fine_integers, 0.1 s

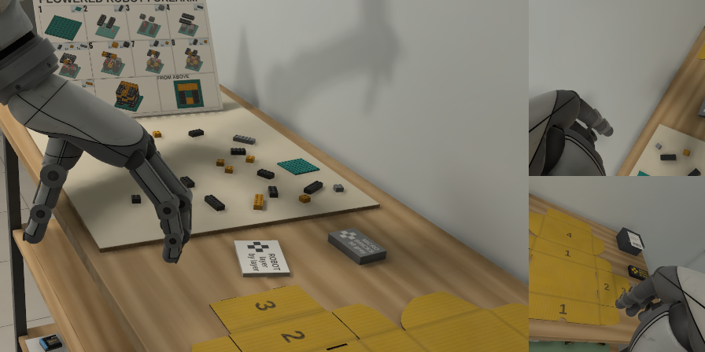R 492 -400 280, 0 0 -100, 100 0 0, 104, tips 9 -10 133, 25 112 135, 7 113 135, -11 113 131. L 569 360 381, 0 0 -100, -100 0 0, 74, tips 9 10 133, 16 -112 134, 6 -47 81, -11 -44 72. Base. Camera 619 -997 598, 2 92 -39, 100 2 8
49243,-39996,27985,-22209,-22214,37,10370,876,-997,13307,2488,11225,13492,650,11268,13534,-1137,11308,13134,56918,36029,38134,22210,-22192,-4,7358,875,1006,13302,1640,-11202,13429,631,-4741,8074,-1101,-4371,7168,0,0,0

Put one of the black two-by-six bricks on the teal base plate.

49250,-39989,27978,-22212,-22217,23,10370,876,-993,13308,2491,11222,13493,654,11266,13535,-1140,11305,13136,57228,35122,35543,22197,-22191,-28,6061,1030,18,13413,1640,-10039,13546,630,-4744,8068,-1097,-4374,7185,-17,-7,-2
